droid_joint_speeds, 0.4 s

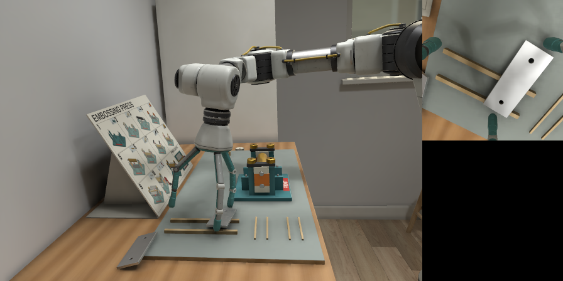R joints 92 34 -90 97 -101 82 78, 573 -53 35, 17 4 -98, -95 26 -15, 153, tips 0 -83 200, 72 41 200, -71 41 200. Torso joints 276. Base. Camera 556 721 379, -1 -97 -23, -100 2 -6

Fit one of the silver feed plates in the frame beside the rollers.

[-0.01, 0.00, 0.00, 0.00, -0.01, -0.01, 0.00, 0.19, 0.000, 0.020, 0.000, -0.017, -0.010, 0.000, 0.017, -0.009, 0.000, 0.000, 0.000, 0.000, 0.000]
